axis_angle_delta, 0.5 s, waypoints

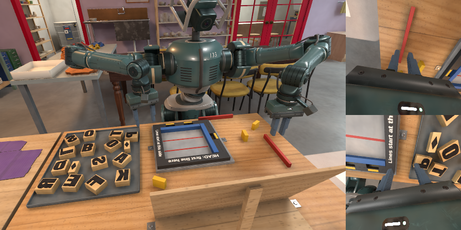R 316 -264 84, 0 1 -100, 36 -93 -1, 56. L 459 210 75, -1 0 -100, -5 -100 0, 22. Base. Camera 978 -230 482, -86 10 -50, 13 99 -2

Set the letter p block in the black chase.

right position: 0.5 -5.9 -1.9; rotation: -0.03 0.00 -1.00 22.9
left position: 0.0 0.0 0.0
base: 0.0 0.0 0.0
